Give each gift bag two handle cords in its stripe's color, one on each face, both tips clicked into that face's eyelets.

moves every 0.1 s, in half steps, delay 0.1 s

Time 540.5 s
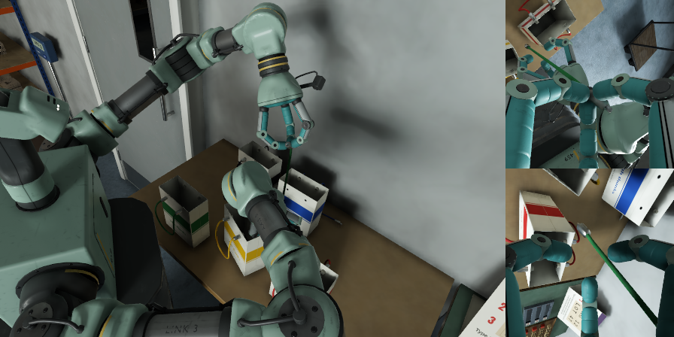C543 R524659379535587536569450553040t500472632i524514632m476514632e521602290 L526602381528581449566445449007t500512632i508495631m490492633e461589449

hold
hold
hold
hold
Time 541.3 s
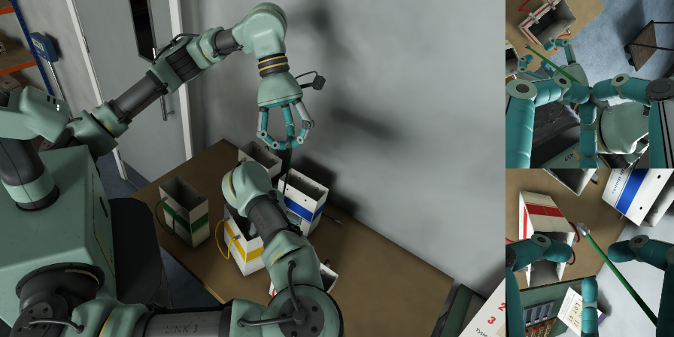C543 R524659379535587536569450553040t500472632i524514632m476514632e521602290 L526602381528581449566445449007t500512632i507495630m490492633e461589449

hold
hold
hold
hold
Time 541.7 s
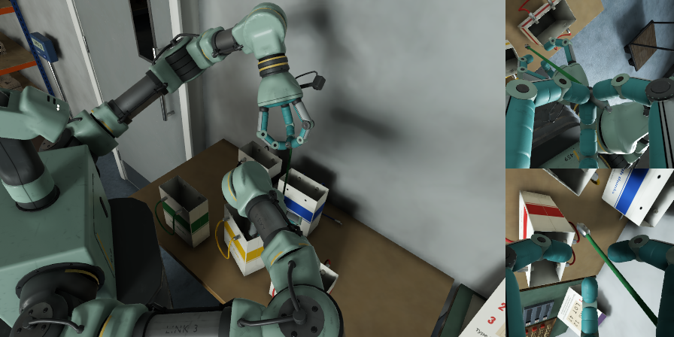C543 R524659379535587536569450553040t500472632i524514632m476514632e521602290 L526602381528581449566445449007t500512632i507495630m490492633e461589449

hold
hold
hold
hold
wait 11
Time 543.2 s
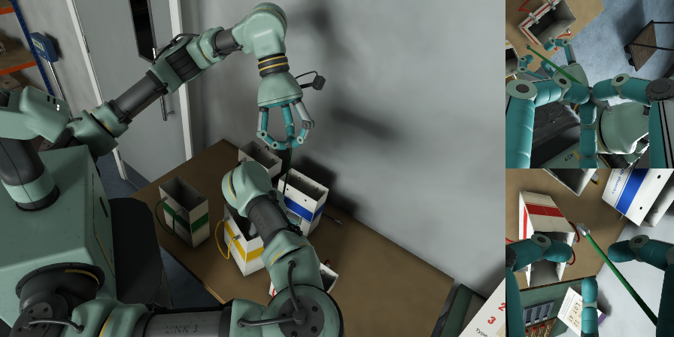C543 R524659379535587536569450553040t500472632i524514632m476514632e521602290 L526602381528581449566445449007t500512632i507495630m490492633e461589449

hold
hold
hold
hold
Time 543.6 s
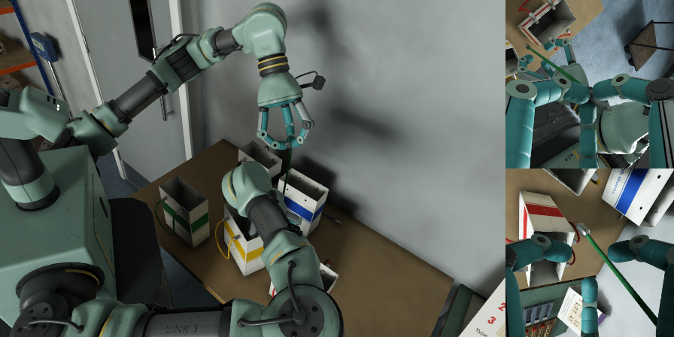C543 R524659379535587536569450553040t500472632i524514632m476514632e521602290 L526602381528581449566445449007t500512632i507495630m490492633e461589449

hold
hold
hold
hold
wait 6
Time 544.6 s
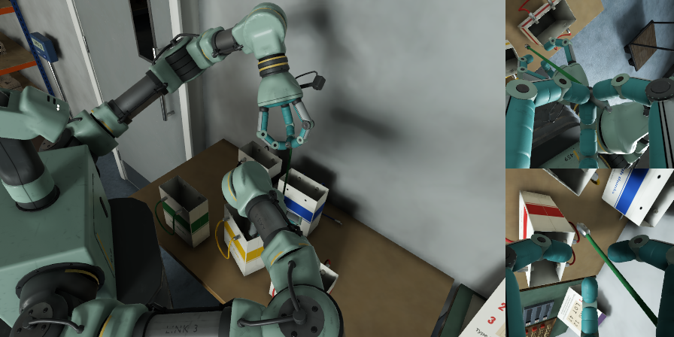C543 R524659379535587536569450553040t500472632i524514632m476514632e521602290 L526602381528581449566445449007t500512632i507495630m490492633e461589449

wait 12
Li500500501m505507495
hold
R498500499
R499504502
R500514504t500506500i496498500m504498500 Li498502498m505505496
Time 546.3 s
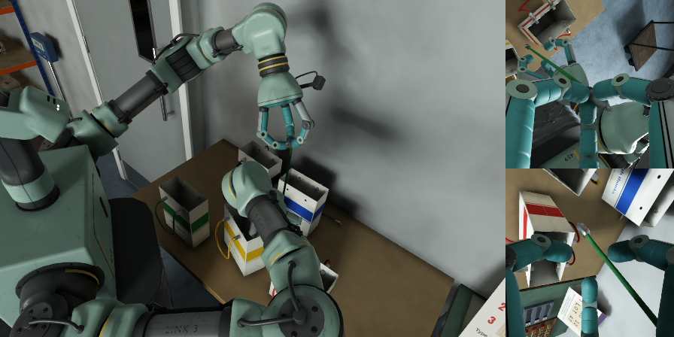C543 R524659379535587536569450553040t500472632i524514632m476514632e521602291 L526602381528581449566445449007t500512632i508495631m490492633e461589449

R503526510497500501500
R506538513t500505500i496498500
R506544517497500501500t500503500i496498500m504498500
R507548516497502501500t500502500i496498500
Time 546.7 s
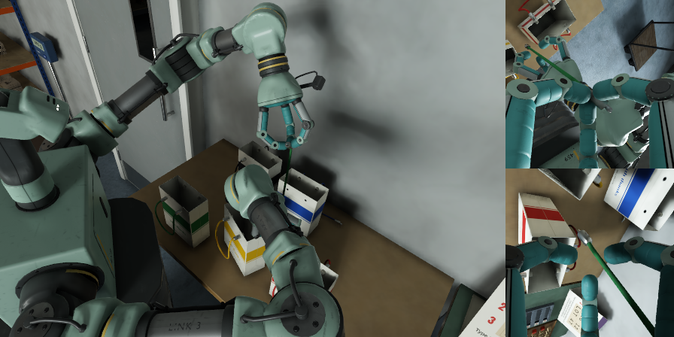C543 R525664381534587535569451553030t500478632i520512632m479512632e522604292 L526602381528581449566445449006t500512632i507496630m490492633e461589449

R507542516t500502500i496497500m504498500
R504534512497500501500t500503500i496497500m504498500
R501520507t500503500i496497500m504498500
R499510502t500504500i496498500m504498500
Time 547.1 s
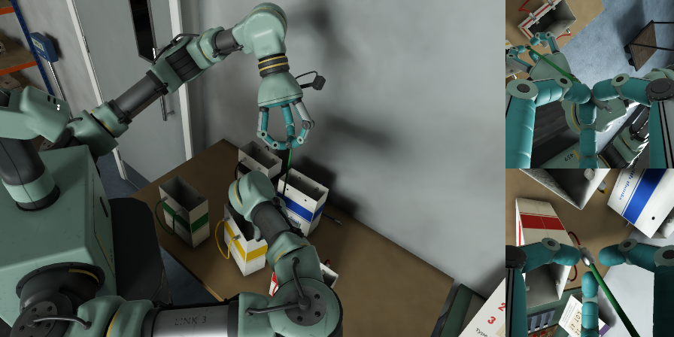C543 R527671384534588533570453554021t500481633i516509632m484510632e523609296 L526602382528581449566445449006t500512632i507496630m490492633e461589449

Rt500504500i496498500m504497500 L496498499
Rt500504500i496498500m504497500
Rt500504500i496498500m504497500
Rt500504500i496498500m504498500
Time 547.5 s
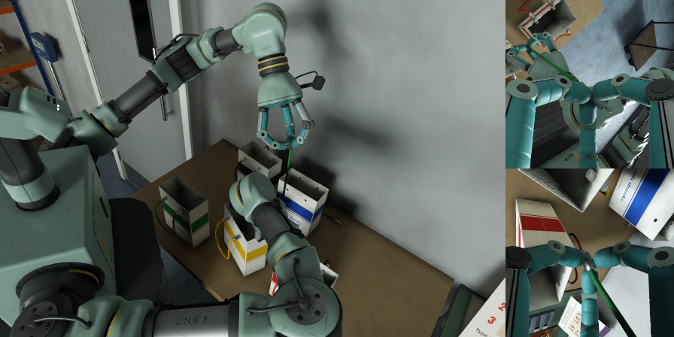C543 R527672384534588533570453554012t500486633i511507633m488507632e524610297 L526602381528581449566445449006t500512632i507496630m490492633e461589450

Rt500500499i499499499m501500499
Rt500506495i490494492m510494492
Rt500513490i482490483m518490484
Rt500517487i478488479m521488480
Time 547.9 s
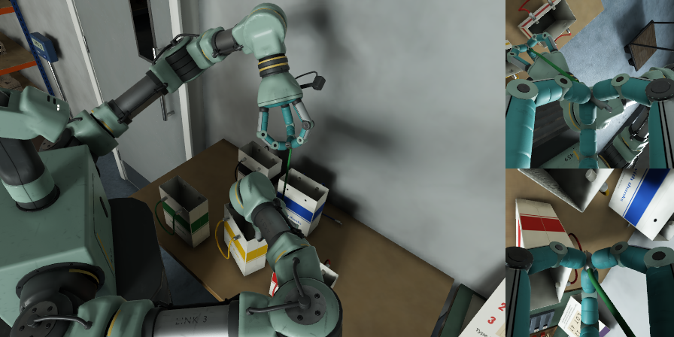C543 R527672384534588533570453554007t500487632i510505632m490506631e524610297 L526602381528581449566445449006t500512632i507496630m490492633e461589450

Ri479489481
hold
hold
Ri479489481 L496506505
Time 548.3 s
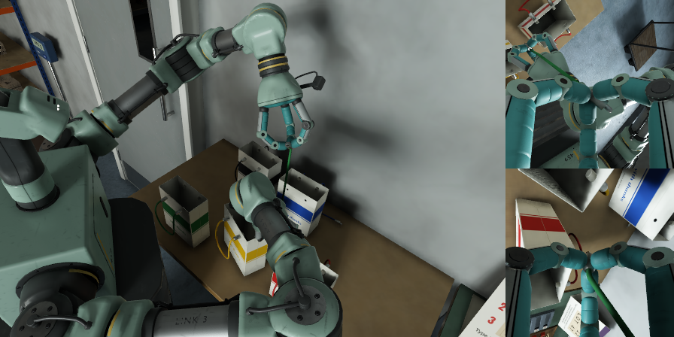C543 R527672384534588533570453554007t500488632i509505631m490506631e524610297 L526602381528581449566445449006t500512632i507496630m490492633e461589450

L495516513503500499500
R498492499503504503500 L491536529
R501484498508508507500 L489554543503500497500
R502470494517518517500 L486576561504500495500
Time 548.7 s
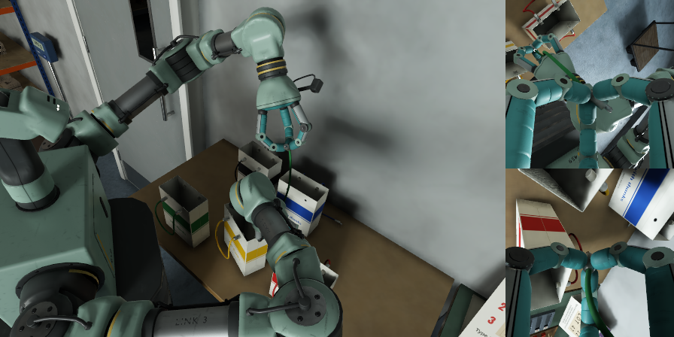C543 R527672384533588533571453553007t500488632i509505631m490506631e524610297 L525606384528582450566446448006t500512632i507496630m490492633e461590452

R504458489524526527500 L485592574507502494500
R506440485534538539500 L484604582507502494500
R508426480539546548500t500517487i478488480m522487480 L484610584506502496500
R512412477544554561500 L482610581509500495500
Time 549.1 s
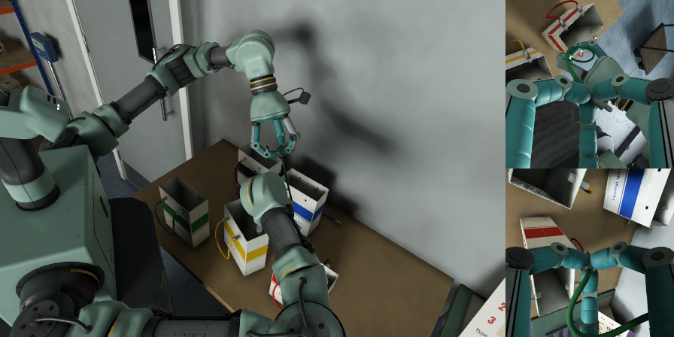C543 R528665382524588542586460533007t500488632i509505631m490506631e524612290 L523622397531582452564445446006t500512632i507496630m490492633e456601463

R512404475545558570500 L484608573509500495500
R512400475544558578500 L488600551512502492500
R512400475541558581500 L495590524514502491500
R514400476536554583500 L502576484519504486500
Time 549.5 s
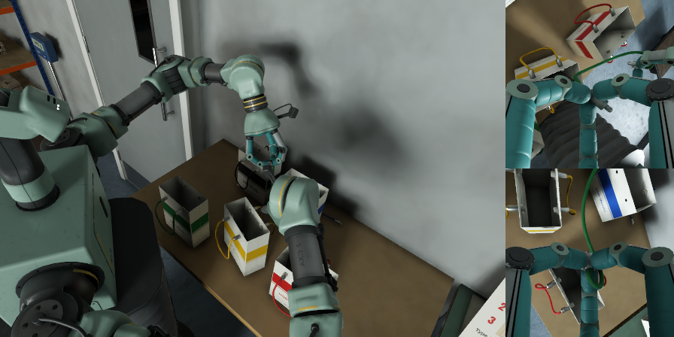C543 R530648379506581559600497494007t500488632i509505632m490506632e522618277 L521641409533584456561446443006t500512632i507496630m490492633e448613473

R514400476532552586500 L508564447525504482500
R513400473528548591500 L516556407530504478500
R512400475525546594500 L520550381534504475500
R512402475521542597500 L522548364536504474500
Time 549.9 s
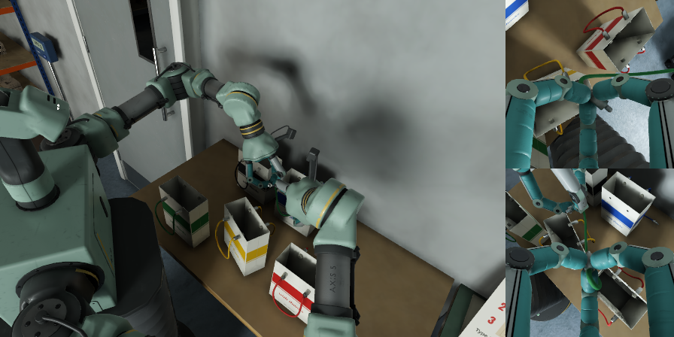C543 R532631375488566574581550469007t500488632i509505632m490506632e521622271 L524653401542585468554449434006t500512632i507496630m490492633e451616472

R512404477520536596500 L522550360538504474500
R509412478516530588500 L522550364538504476500
R507422481512524578500 L522546371535504477500m503504497
R505438487507516563500 L517540388532504480500t500499499i499500500m501501499
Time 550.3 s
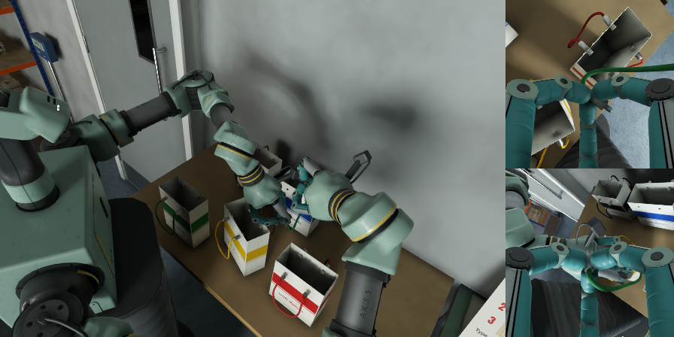C543 R534614371473546585534587464007t500488632i509505632m490506632e521624269 L529662377553583486546458422006t500512632i507496630m490492633e468612453

R503452493504512549500 L513532408526504483500t500501500i501500500m499500500
R498470499503506531500 L509522435520502487500t500502500i502499500m498499500
R496482500501504518500 L505516455513502490500t500504500i504498500m497498500
R495492502 L501508477t500505500i505497500m496498500
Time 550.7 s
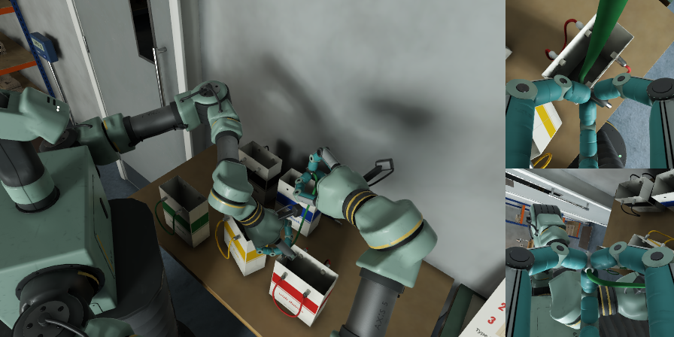C543 R535607369468535588506593465007t500488632i509505632m490506632e521624270 L532668362561579498540466415009t500514633i508496630m489491633e479609432

L499502491503500497500t500511501i512493502m490495500
R497496503 Lt500510500i511493502m491497500
Li509494502
hold
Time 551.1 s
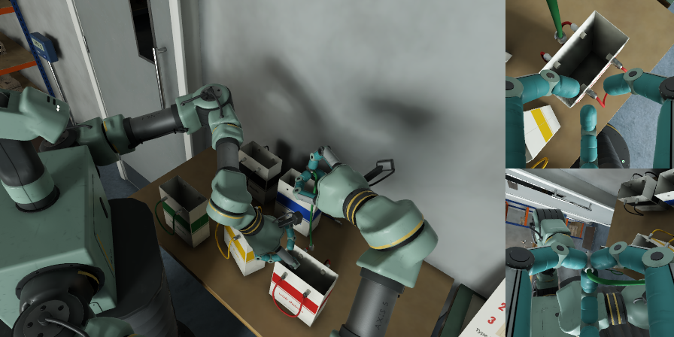C543 R535606370467534588504594465007t500488632i509505632m490506632e521625270 L532669360563578500540468414031t500525633i519489632m480487633e481608427

hold
Lm499500500
hold
hold
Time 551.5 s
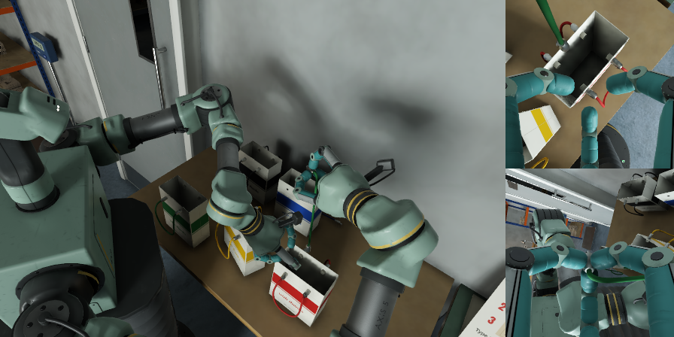C543 R535606370467534588504594465007t500488632i509505632m490506632e521625270 L532669360563578500540468414036t500526633i522487632m478487633e481608427

R495498502
R494498504
L497496503
hold
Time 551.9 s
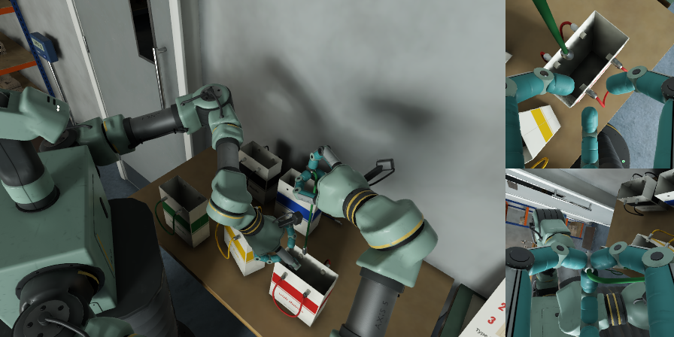C543 R535606370467534588504594465007t500488632i509505632m490506632e521625270 L532669360563578499540468414036t500526633i522487632m478487633e481608427

hold
hold
L488488502
L480478503
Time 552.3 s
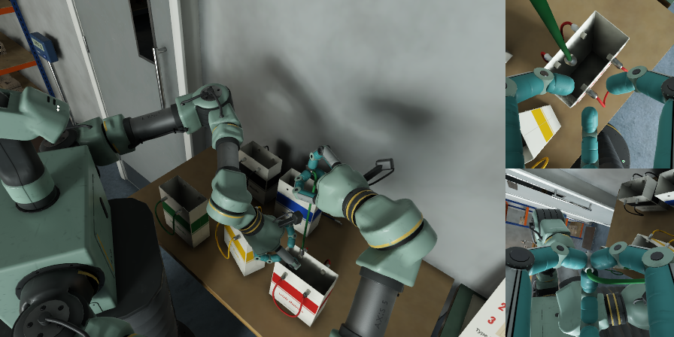C543 R535606370467534588504594465007t500488632i509505632m490506632e521625270 L532669360563578499540468414036t500526633i522487632m478487633e481608427

L464464509497498503500
L455462521493494506500
L447472546488486513500
L444490570484476517500
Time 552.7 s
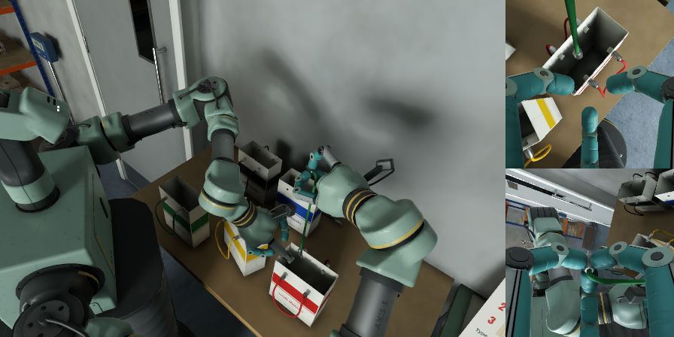C543 R535606370467534588504594465007t500488632i509505632m490506632e521625270 L527664362561579499542467416036t500526633i522487632m478487633e479605430

L437506598479466526500
L432514615477458532500t500504500i504498500m496498500
L436514627477456536500t500508504i511494508m489494507
L444514635480456539500t500514511i518490514m484491513
